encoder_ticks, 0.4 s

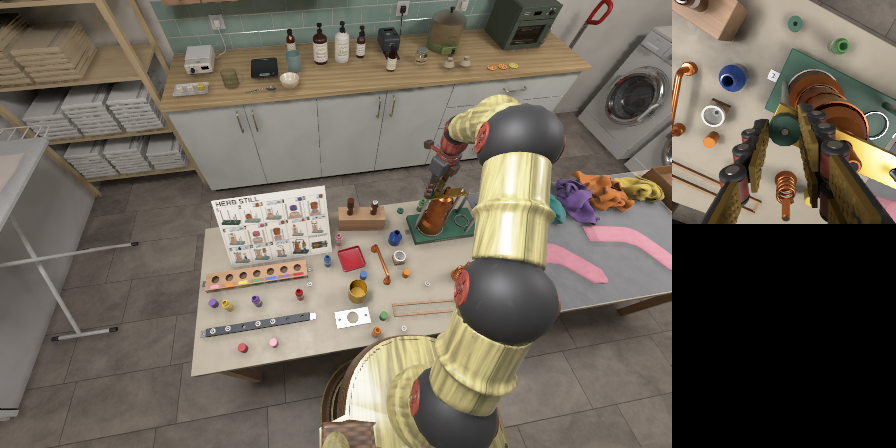R joints 16 34 27 70 0 49 129, 690 -184 1084, 0 1 -100, 57 -82 -1, 27. Torso joints 417. Base. Camera 49 186 1895, 53 -2 -85, -3 -100 0
2228,2435,2356,2845,2052,2604,3515,27,417,0,0,2048

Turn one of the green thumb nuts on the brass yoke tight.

2227,2436,2355,2844,2051,2607,3523,39,417,0,0,2048
